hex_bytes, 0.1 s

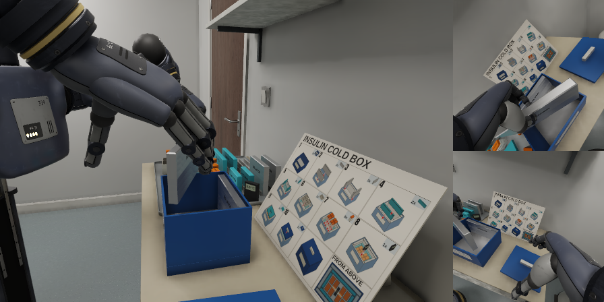R -87 92 303, -10 91 39, 97 0 25, 96, tips 15 -12 123, 21 106 124, 4 106 125, -13 107 122, -28 104 102. L -95 160 649, -10 100 1, -99 -10 12, 7, tips 16 -31 124, 15 -61 125, 7 -45 63, -10 -43 56, -22 -42 51. Base. Camera 435, 0 27 96, 100 -2 0

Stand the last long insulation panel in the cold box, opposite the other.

8008008008008008000008008008008008008008008008008008008008008008007FD7DE894800800800FFF800800800800800800800800800800800800800800800800800800
